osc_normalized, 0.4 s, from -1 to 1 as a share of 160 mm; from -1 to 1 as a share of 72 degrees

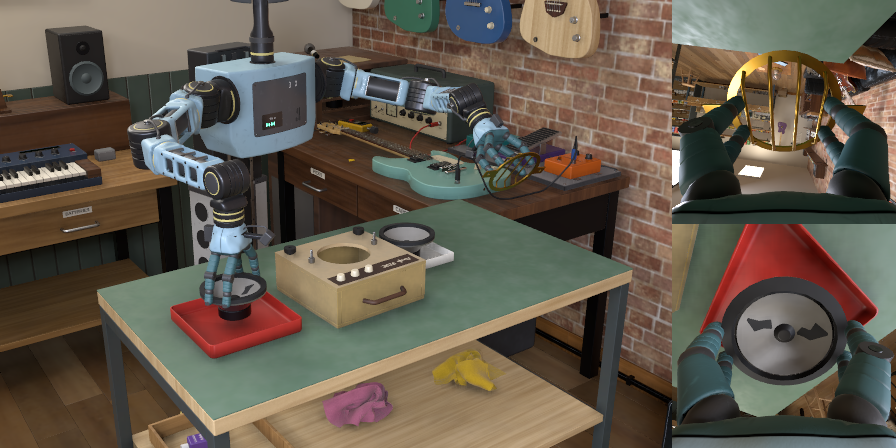R 513 -519 88, 0 0 -100, 39 -92 0, 112, tips 18 -69 129, 19 69 129, -19 70 129, -19 -68 130. L 728 160 216, 78 -29 -56, 27 95 -12, 79, tips 19 48 131, 19 -47 131, -19 -47 131, -19 48 131. Base. Camera 1639 -1469 770, -62 70 -36, 75 66 -1

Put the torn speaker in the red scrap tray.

[-0.003, -0.004, -0.078, 0.000, 0.000, 0.000, -0.91, 0.000, 0.000, 0.000, 0.000, 0.000, 0.000, 0.000, 0.000, 0.000, 0.006, -0.006, -0.003, 0.000, 0.000, 0.000, 0.000, 0.000, 0.000, -0.15, 0.000, 0.000, 0.000, 0.000, 0.000, 0.000, 0.000, 0.000, 0.000, 0.000, 0.000, 0.000, 0.000, 0.000, 0.000]
